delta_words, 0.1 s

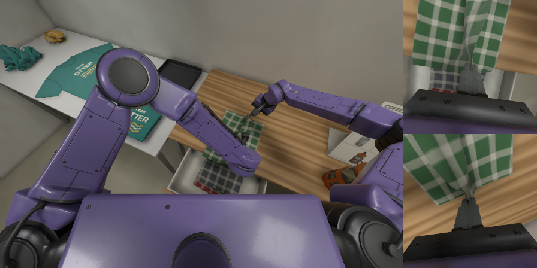R 284 587 442, -11 96 24, -79 -23 57, 2. L 154 575 178, 15 94 31, 90 0 -43, 2. Base. Head 0 62. Camera 1520, 0 88 47, 100 0 0

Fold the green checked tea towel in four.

R right 3 down 2 near 2 tipaway 0 close 2 L right 3 down 2 near 1 tipaway 0 open 2
